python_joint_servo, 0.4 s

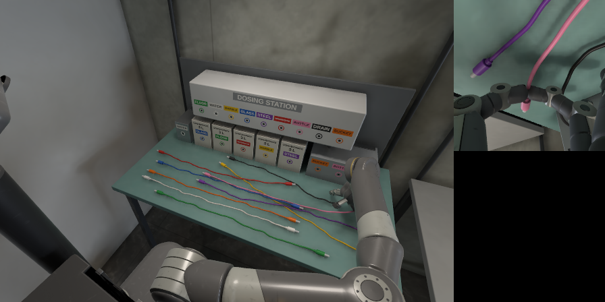R joints 77 78 87 90 -119 88 -58, 652 -365 861, 27 -19 -94, 67 74 4, 0, tips 0 -14 158, 30 109 169, 0 6 161, -30 97 176. Torso joints 675. Base. Camera -73 -213 1648, 65 40 -65, 50 -86 -2
arm.servo_j([1.342, 1.368, 1.514, 1.577, -2.082, 1.536, -1.009])
arm.gripper.move(0.000)
arm.move_thumb(0.000, -0.014, 0.158)
arm.move_index(0.030, 0.109, 0.169)
arm.move_middle(0.000, 0.006, 0.161)
arm.move_ring(-0.030, 0.097, 0.176)
torso.move(0.675)
base.move(0.000, 0.000, 0.000)

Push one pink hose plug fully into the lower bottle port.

arm.servo_j([1.340, 1.364, 1.514, 1.576, -2.080, 1.541, -1.011])
arm.move_thumb(0.000, -0.004, 0.152)
arm.move_index(0.030, 0.099, 0.175)
arm.move_middle(0.000, -0.011, 0.150)
arm.move_ring(-0.030, 0.092, 0.177)
base.move(0.000, 0.000, 0.001)
